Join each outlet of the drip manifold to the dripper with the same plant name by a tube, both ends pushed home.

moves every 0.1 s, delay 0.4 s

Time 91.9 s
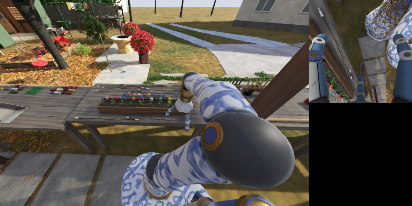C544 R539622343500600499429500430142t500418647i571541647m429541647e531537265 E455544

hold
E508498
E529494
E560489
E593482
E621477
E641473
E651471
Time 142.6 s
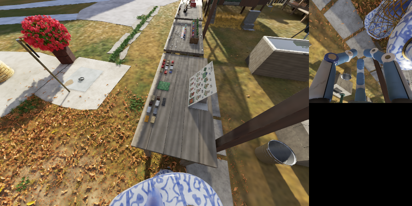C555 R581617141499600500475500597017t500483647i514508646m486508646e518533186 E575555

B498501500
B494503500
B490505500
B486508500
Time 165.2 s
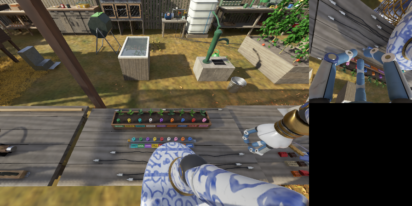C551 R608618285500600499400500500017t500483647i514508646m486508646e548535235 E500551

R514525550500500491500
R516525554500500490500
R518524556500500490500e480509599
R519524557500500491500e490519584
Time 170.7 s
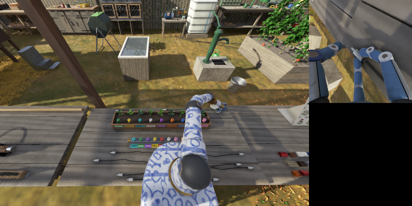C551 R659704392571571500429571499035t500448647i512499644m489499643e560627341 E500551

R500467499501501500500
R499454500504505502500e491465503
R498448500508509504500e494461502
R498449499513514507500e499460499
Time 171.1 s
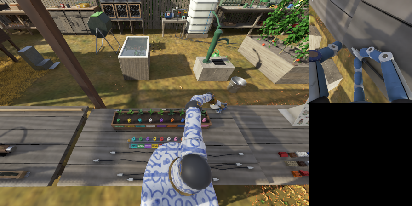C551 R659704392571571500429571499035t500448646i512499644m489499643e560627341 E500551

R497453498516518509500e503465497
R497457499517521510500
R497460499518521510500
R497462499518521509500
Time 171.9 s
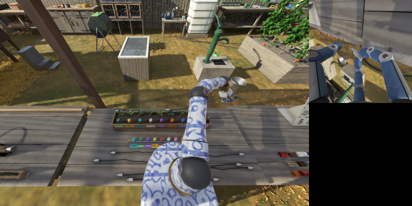C551 R656666392557582502428548550035t500448646i512499644m489499643e559598341 E500551

R493457498518520510500
R492457498518520510500e498476489
R490456498518521510500e495477489
R489454498518520510500e495475487
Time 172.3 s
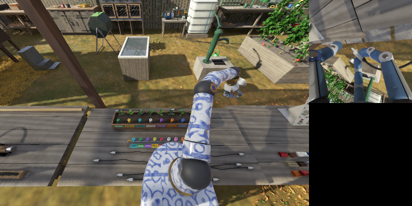C551 R654649392547588510444521580035t500448646i513499644m489499643e560586337 E500551

R490452497518520510500
R489452496518520510500
R488451497518520509500
R488450496518520509500
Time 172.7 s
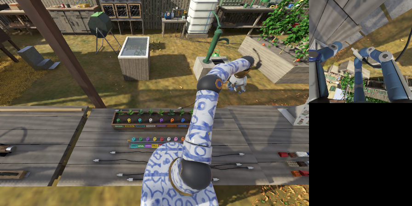C551 R650633392540590519467494594035t500448646i513499644m489499643e559575332 E500551

R490450494517519509500e491480485
R491449494513514507500e494484487
R493449494508509504500e500488488
R496458494e506492491
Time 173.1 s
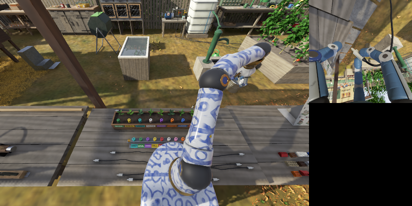C551 R645612391535588532499466594035t500448646i513499644m489499643e556563325 E500551

R499468494
R501481496
R501490498
R501496500
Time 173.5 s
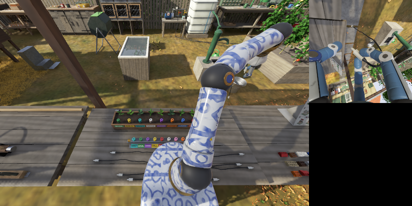C551 R641587388535584542524449583035t500448646i513499644m489499643e553555319 E500551

hold
R500500500
hold
hold
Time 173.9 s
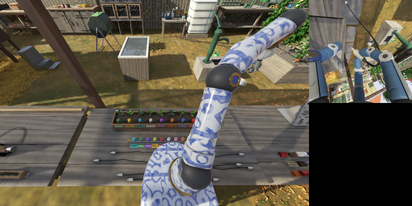C551 R641580387535584542524449583035t500448646i513499644m489499643e556554317 E500551

hold
hold
hold
hold
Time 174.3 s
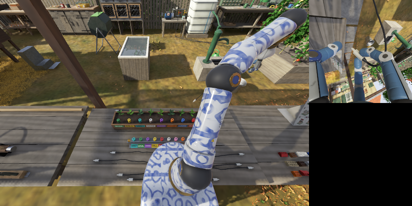C551 R641580387535584542524449583035t500448646i513499644m489500643e557554317 E500551

hold
B498500500
B492500500
B480499500
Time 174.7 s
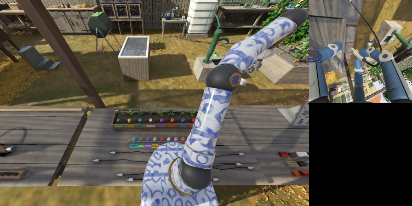C551 R641580387535584542524449583035t500448646i513499644m489499643e557554317 E500551

B467499501
B456499501
B448499501
B441498501
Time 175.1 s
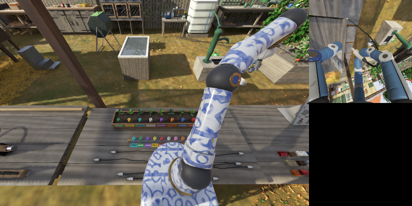C551 R641580387535584541524449583035t500448646i513499644m489499643e557554317 E500551

B437498501
B436498501
B437499501
B441499501
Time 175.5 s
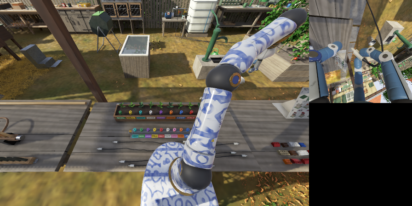C551 R641580387535584541524449583035t500448646i513499644m489500643e557554320 E500551

B448499500
B458499500
R500501502500500501500 B468499501
B481499501
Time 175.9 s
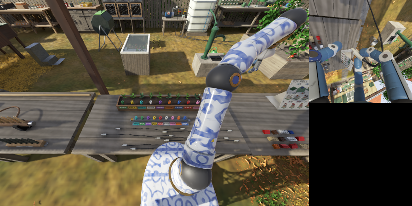C551 R641580387535584542524449583035t500448646i513499644m489500643e556554320 E500551

hold
hold
hold
hold
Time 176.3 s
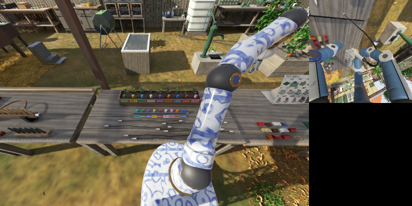C551 R641580387534584542524449583035t500448646i513499644m489499643e557554317 E500551

R500499499
hold
hold
hold
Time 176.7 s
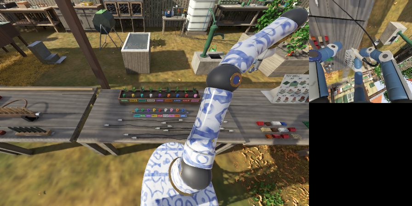C551 R641580387534584542524449583035t500448646i513499644m489499643e557554316 E500551

hold
hold
hold
hold
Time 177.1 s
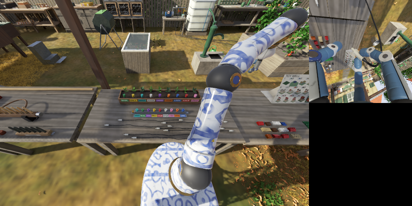C551 R641580387534584542524449583035t500448646i513499644m489499643e557554317 E500551

hold
hold
hold
R500500499
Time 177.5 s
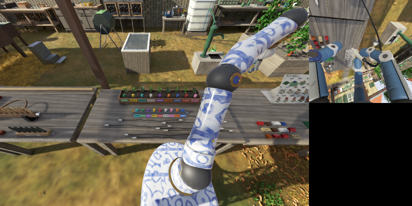C551 R641580387534584542524449583035t500448646i513499644m489499643e557554317 E500551

R500500498
R500500496
R500500493
R500500490
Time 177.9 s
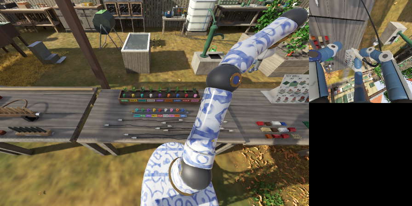C551 R641580387534584542524449583035t500448646i513499644m489499643e557554317 E500551

R500500488501500501500
R499501485505499505500
R498503483511497510500
R495505481517496514500
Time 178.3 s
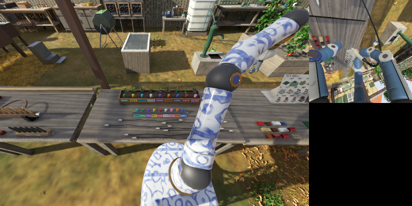C551 R641580385534584542524449583035t500448646i513499644m489499643e556553316 E500551

R492508481521496517500
R486511482522495519500
R482514483521495519500e505488475
R477517485517495515500e501490480
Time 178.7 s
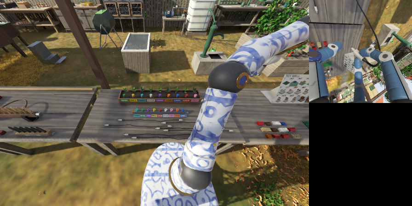C551 R640581379525582552527442577035t500448646i513499644m489500643e554548310 E500551

R473520488513494510500e497491482
R467523492507495504500e491490483
R463526496502496500500
R457529500499495498500
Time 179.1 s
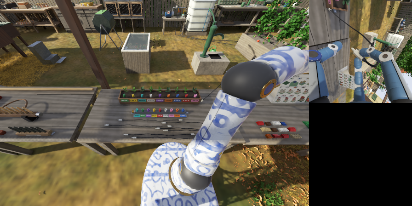C551 R632586372501564577540429558035t500448646i513499644m489499643e555541297 E500551

R455531503499493497500
R453535507499491495500
R451537509499489493500
R450540510499487492500
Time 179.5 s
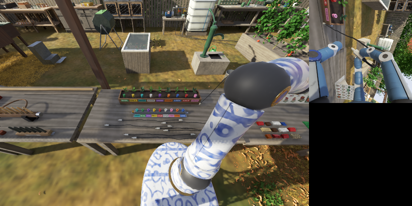C551 R620595369493556583540426554035t500448646i513499644m489499643e551536289 E500551

R451541510499487492500
R452541511499488493500
R451542511499488493500
R453545509499489493500e489510527
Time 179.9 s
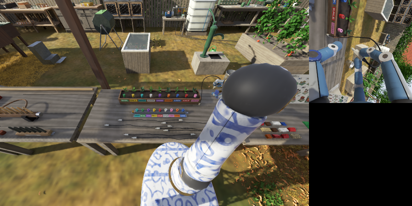C551 R596612372486557581525423559035t500448646i513499644m489499643e547534283 E500551

R456548508499490494500
R458550507499490494500
R460551507500490494500
R462552506500490494500
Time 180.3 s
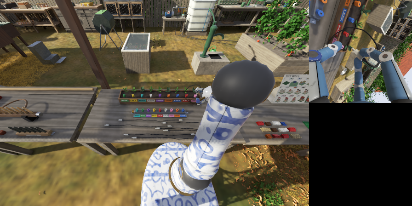C551 R575630377478560577505422562035t500448646i513499644m489499643e544536289 E500551

R463553507499490494500
R466554507499492495500
R469554508500493496500
R480544509
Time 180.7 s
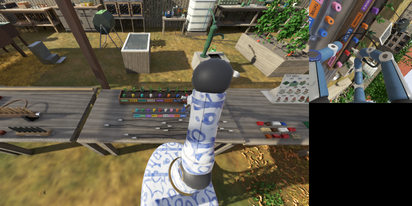C551 R557652380473563573489423562035t500448646i513499644m489499643e539543305 E500551

R491531508
R498516504
hold
R500500500
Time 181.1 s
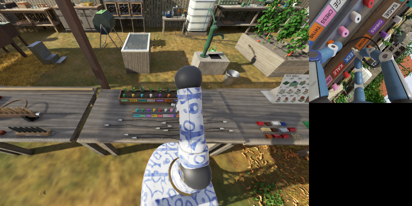C551 R544673383470565570477424561035t500448646i513499644m489499643e531559323 E500551

hold
hold
R499501498501500500500
R498503497501500501500
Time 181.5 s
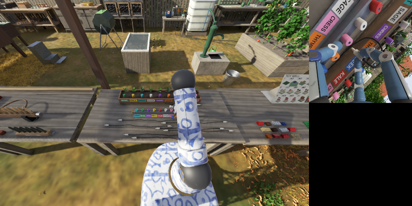C551 R542681385469565569476424561035t500448646i513499644m489499643e529566329 E500551

R497505496502501501500
R497505497502501501500
R498505498
R500505500500500501500
R500504502
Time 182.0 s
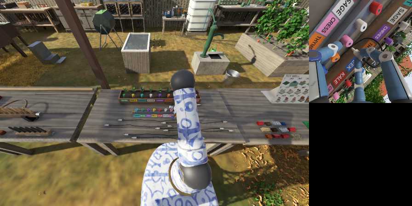C551 R541682384469564570477424560035t500448646i513499644m489499643e529567330 E500551

R500504503
R500504501
R500504499
R500505498
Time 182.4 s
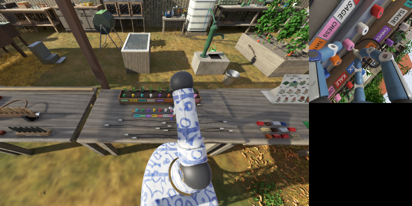C551 R541684383469563571478422559035t500448646i513499644m489499643e529570331 E500551

R500506498
R500506499
R500506500
R500504501
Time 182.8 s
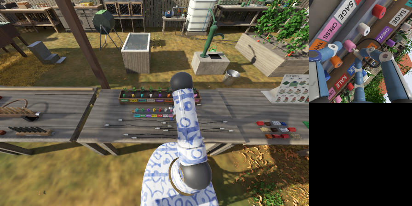C551 R541686384469563571479422559035t500448646i513500644m489500643e529572332 E500551

R500502501
hold
hold
R500501500498501499500t500503500i501506502m495506503
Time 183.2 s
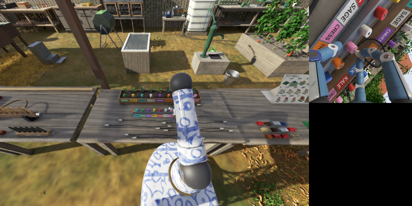C551 R541687384469562572479422559035t500448646i513502644m490503643e529573333 E500551

R500501500496502499500t500509500
R499499500489504498500t500512500i501506502m496505503
R499497501481507496500t500512500m498503502
R499494500478509495500t500512500m499501501
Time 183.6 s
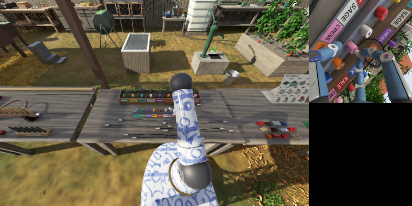C551 R541687384469563571478422559035t500447646i513502644m490503643e529573333 E500551

R499493500478509495500t500512500
R499493500479509495500i511507500m490506500
R500492502481508495500e509486489
R500492505483507496500
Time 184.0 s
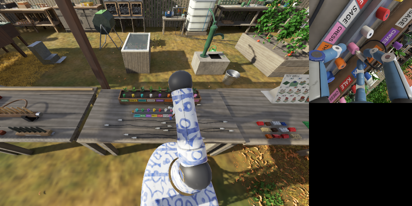C551 R541688383475574562480433572034t500458647i514508646m485508646e527567329 E500551

R499494505484507496500
R498495503483507496500
R499495502483507496500i501500500
R499495504481507495500
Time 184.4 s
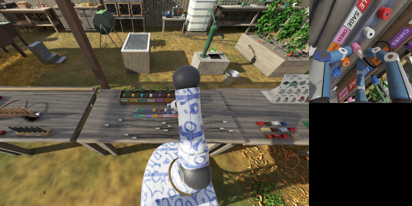C551 R540685383487591539486459590037t500470647i521512646m479512647e529558322 E500551

R498496505482507495500
R499498503489505497500
R500500500
hold
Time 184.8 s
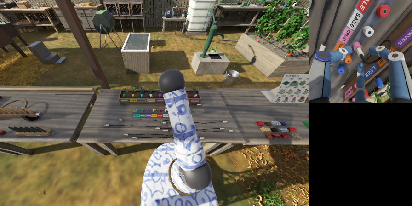C551 R540683384495598517494483598043t500470647i525515646m475515647e515563323 E500551

R500500500500500500500
R500500500
hold
hold
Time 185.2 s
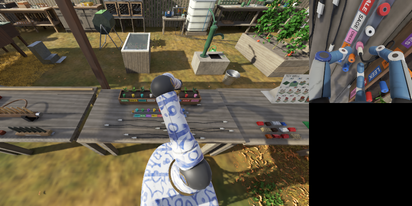C551 R540682385500600500500500600043t500470647i526515646m475515647e509571326 E500551

hold
hold
hold
hold
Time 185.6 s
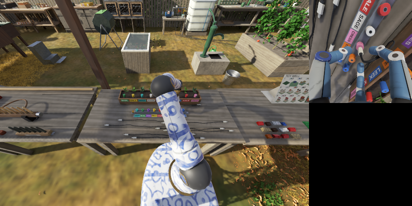C551 R540682385500600500500500600043t500470647i526515646m475515647e509571326 E500551

hold
hold
R499501500t500504500i497498500m503498500
R499503499t500505500i496498500m504497500
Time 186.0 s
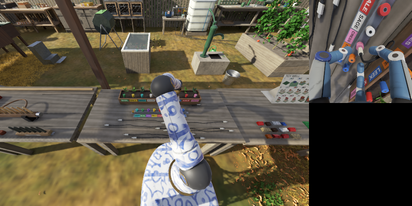C551 R540682385500600500500500600043t500470647i526515646m475515647e509571326 E500551

Rt500505500m504497500
Rt500505500i496498500m504497500
R500501500t500505500i496498500m505498500
Rt500505500i496498500m505498500
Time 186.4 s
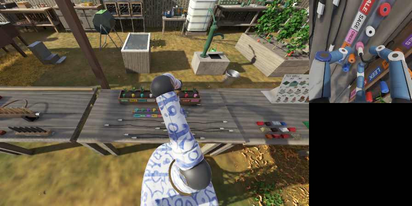C551 R540682385500600500500500600042t500471647i525515646m475515647e509571326 E500551

Rt500505500i496498500m505498500
Rt500505500i496498500m505497500
Rt500505500i496498500m504497500
Rt500505500i496497500m505497500
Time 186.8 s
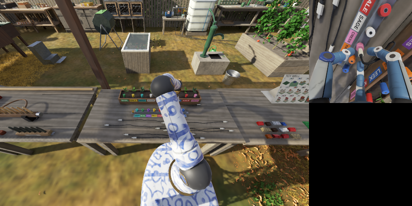C551 R540683384500600500500500600030t500478647i521512646m480511647e509571327 E500551

Rt500505500i496497500m505497500
Rt500505500i496497500m505497500
Rt500505500i496498500m505497500
Rt500505500i495498500m500500499
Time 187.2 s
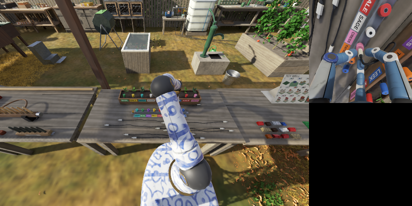C551 R540683384500600500500500600019t500484647i517510647m485509647e509571327 E500551

R500501500t500499500i495498500
Rt500499500i495497500
R501502499t500505498i495497497m506496497
R501503499t500508497i493496495m509495496
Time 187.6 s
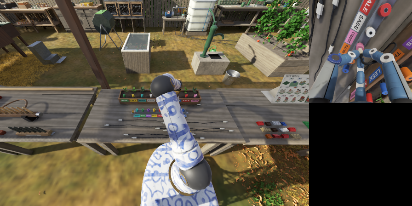C551 R540683384500600500500500600010t500489647i513507647m489506647e509571327 E500551

R501504499m509495496
R501506499
R501507499i494496497
R500508499
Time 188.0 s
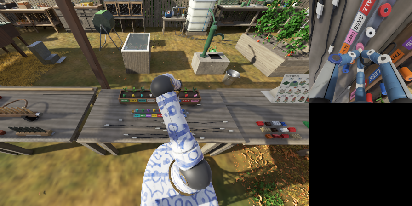C551 R540683384500600500500500600006t500490647i509505647m489506646e509571327 E500551

R500510500
R500511500
R500513500
R500514499
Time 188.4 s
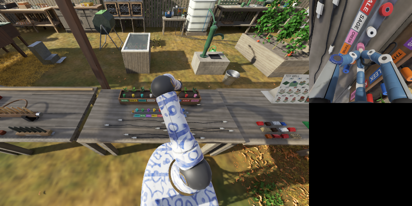C551 R540683384500600500500500600004t500492647i508505646m490506646e510571327 E500551

hold
R500510500
R500510500
hold
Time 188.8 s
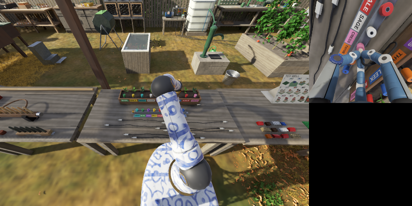C551 R540684385500600501500499600004t500492646i509505646m490506646e510572328 E500551

hold
R500507500t500502498i497498498m504497498
R500505500t500496500i503502500m499500500
R500503500t500491500i507504501m495503501
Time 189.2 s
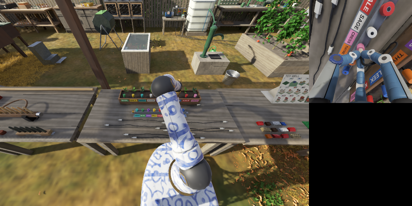C551 R540685385500600501500499600004t500491646i508505646m490506646e510572328 E500551

R500499499t500491501m494503501
R500491499t500492501i507504502m494503501
R500479500t500497500i503502500
R500463500i501501500m499501500e497483487
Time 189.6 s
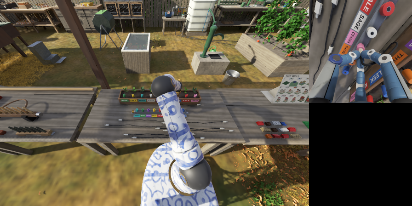C551 R540685384500600500500500600005t500491646i509505645m490506646e510572328 E500551

R500453500t500501500e497479483
R500458500t500501500m501500500e500482485
R501470500e501488490
R501485500
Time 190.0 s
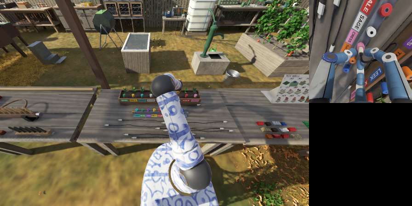C551 R540681384500600500501500600022t500481647i516509647m484509647e510570326 E500551

hold
hold
hold
B502499500
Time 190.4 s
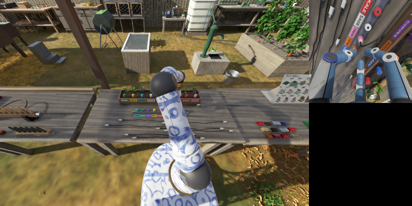C551 R540664384500600500500500600021t500482647i516509646m484509647e509562319 E500551

B507495500
B514489500
B521484500
B527479499
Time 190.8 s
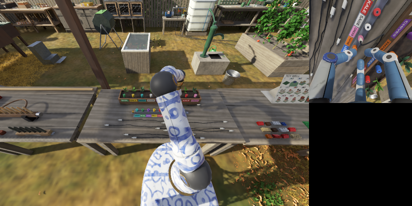C551 R540663384500600500500500600021t500482647i516509646m484509647e509562319 E500551

B532475499
B536472499
B540470500
B541469500
